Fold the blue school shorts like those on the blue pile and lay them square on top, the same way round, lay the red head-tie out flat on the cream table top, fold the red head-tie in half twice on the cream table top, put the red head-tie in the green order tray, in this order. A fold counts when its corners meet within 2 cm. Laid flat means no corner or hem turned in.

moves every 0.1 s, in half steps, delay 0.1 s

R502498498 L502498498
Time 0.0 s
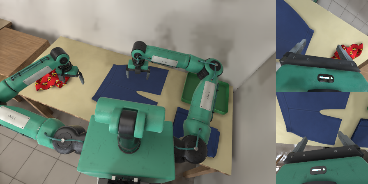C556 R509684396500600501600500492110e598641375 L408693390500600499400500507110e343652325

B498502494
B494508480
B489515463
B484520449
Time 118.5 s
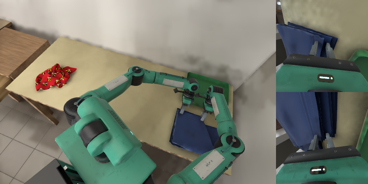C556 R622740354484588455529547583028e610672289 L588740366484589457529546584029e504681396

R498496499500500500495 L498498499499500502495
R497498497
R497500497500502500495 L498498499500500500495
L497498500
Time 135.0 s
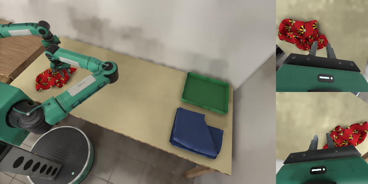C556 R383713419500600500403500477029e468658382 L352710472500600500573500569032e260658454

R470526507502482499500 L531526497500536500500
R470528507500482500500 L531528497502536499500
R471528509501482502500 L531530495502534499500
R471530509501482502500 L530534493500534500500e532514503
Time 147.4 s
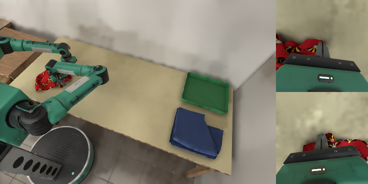C556 R364750425500600500422500438001e450680395 L371750469499600500600501492003e280679454

hold
L497504499
hold
L497506499
hold
hold
L497504499
hold
L497506499
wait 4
R505490496500498500500 L494490501500494500500
R511476491500494500500 L487474501500486500500
R517456488500490500500 L483450501499478498500
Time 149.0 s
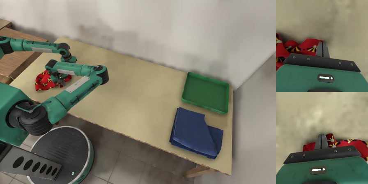C556 R364750425500600500422500438001e450680395 L370750469499600501600501493002e279679454

R521444484499488498500 L480436500499472498500
R523438483499486498500 L477432502500470500500
R524440485500486500500 L476434500498470501500
R526440484500486500500 L476434500498470501500e477464502
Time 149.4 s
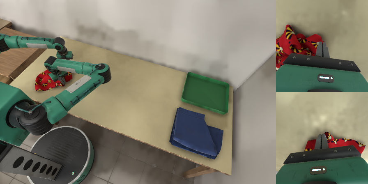C556 R369739422500600500428500431001e455673393 L366738470500600500599500513002e274674455

R527440483499488498500 L477436497500470500500
R528440485499488498500 L476436496500470500500
R528440485498488501500 L473438495499472498500
R530442484498488501500 L473440495500472500500
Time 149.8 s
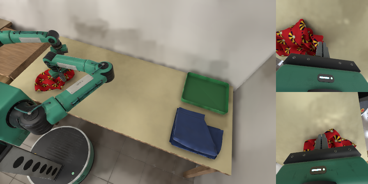C556 R375726419501600501435501424001e461665389 L361724469500600500594500535002e268667455

R530442484500488500500 L471440489498474501500
R532442483500488500500e523466474 L468440484498474501500
R532442483500488500500e526464470 L468442477500474500500
R532442483500490500500 L467442476500474500500
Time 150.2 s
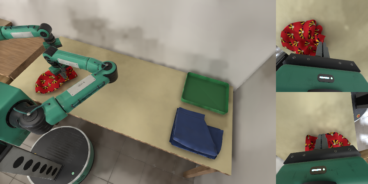C556 R381713416500600500442500419001e467658383 L354711467500600499585500553002e261661454

R534442482500490500500 L464444470498474501500
R536442482499488498500 L461444467498474501500
R536442482499488498500 L461444463500474500500e466470489
R536442483500490500500 L459444457500474500500e466468487
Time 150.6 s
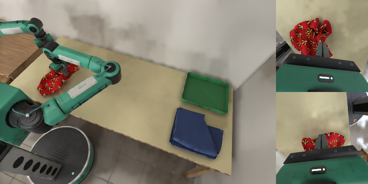C556 R389701413500600500449501414001e473652375 L346699462500600500572500569002e254655453

R538442483500490500500 L457444454498474501500e463474486
R538444483498488501500 L456446452498476501500e462474484
R538444483498488501500 L455448450498476501500
R540444482500490500500 L454448446498474501500
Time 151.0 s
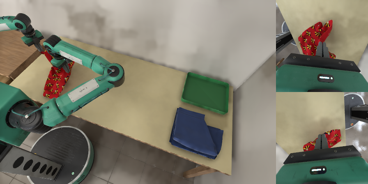C556 R396690409500600501455501411001e478647367 L338688454501600500559500580002e245649449

R540446482499490498500 L453450445500474500500
R536450483499490498500 L455454446500476500500
R531456486500492500500 L463462453498480501500
R525466488500494500500e510484473 L470470463498486501500
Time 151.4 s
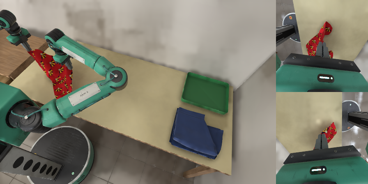C556 R406677405500600500463500407001e482644359 L327676441501600501541499591002e236644445

R518478492500496500500e507480477 L481480473498490501500
R509488496e501486488 L489490485
hold
hold
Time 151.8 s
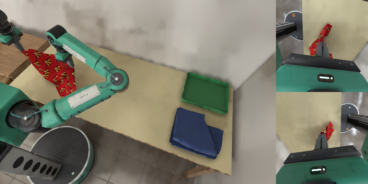C556 R410672404500600500466500406001e484640354 L322672435500600500534500594002e232641442

hold
hold
R500498496
R500498496500498500500
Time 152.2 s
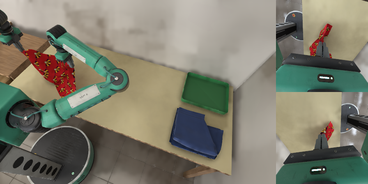C556 R410672404500600500466500406001e484640354 L322672435500600500534500594002e232641442

hold
hold
hold
hold
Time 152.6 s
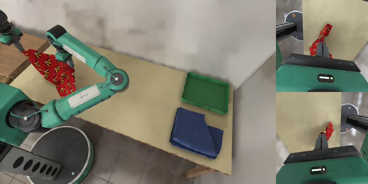C556 R410672404500600500467500406001e484640354 L322672435500600500534500594002e232641442

hold
hold
hold
B499499500
B492496500
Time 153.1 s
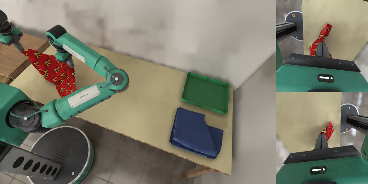C556 R410672404500600500466500406001e484640354 L322672435500600500534500594002e232642442

B482492500
B471487500
B461482500
R501498493 B452477501
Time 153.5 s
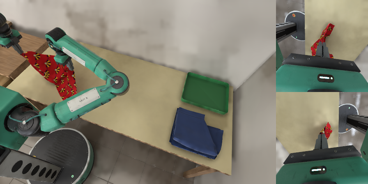C556 R410672397500600499466500406001e485640346 L323672428500600499534501594002e233641435

B447475501
B444474500
B442473500
B443473501
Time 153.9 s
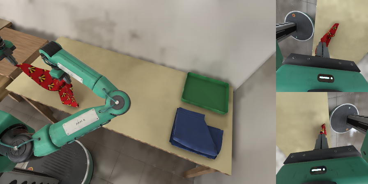C556 R413672371500600500467500406001e487640322 L325672403500600500534500594002e235641410

B448475501
B453478500
B461482500
B470486500
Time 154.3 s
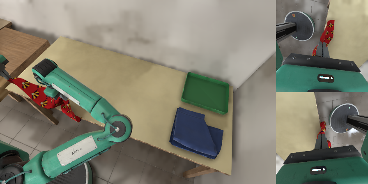C556 R415672345500600500467500406001e489640297 L328672377500600500534500594002e238642384

B481491500
hold
hold
L497500503
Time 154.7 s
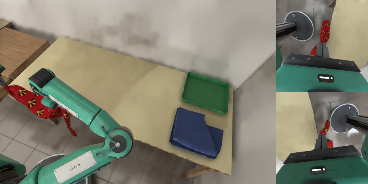C556 R416672336500600500467500406001e490640287 L329672367500600500534500594002e239642374

hold
hold
hold
hold
